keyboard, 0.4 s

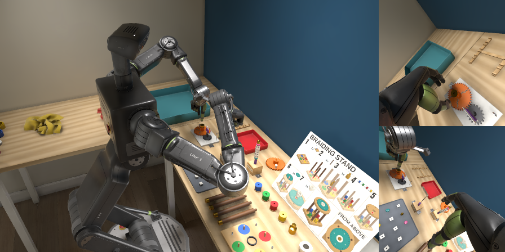R 155 705 998, 1 100 1, 62 -1 79, 96, tips 15 -12 123, 23 106 124, 6 106 125, -10 40 66, -21 39 60. L 57 861 1351, -1 100 -1, 10 -1 -99, 44, tips 15 -17 125, 24 -76 125, 6 -76 125, -10 -40 66, -21 -39 59. Base. Camera 983, -1 57 82, 100 1 0

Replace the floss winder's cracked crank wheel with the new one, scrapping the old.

R> w1 L> f7 s1 e50 l1
